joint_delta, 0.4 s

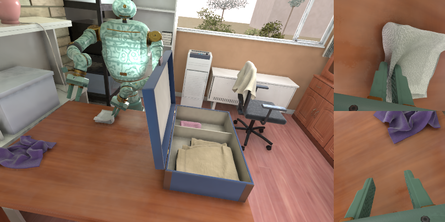R joints 83 8 -74 52 71 -91 -92, 703 -114 224, 51 -14 -85, -28 -96 -1, 47. L joints 50 15 -53 69 79 -81 -121, 547 49 35, 14 -40 -91, -4 -92 40, 9. Torso joints 360. Base. Camera 1521 429 709, -85 -2 -52, -8 99 9

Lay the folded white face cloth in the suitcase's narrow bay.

L540506479564516403610497 B500500500
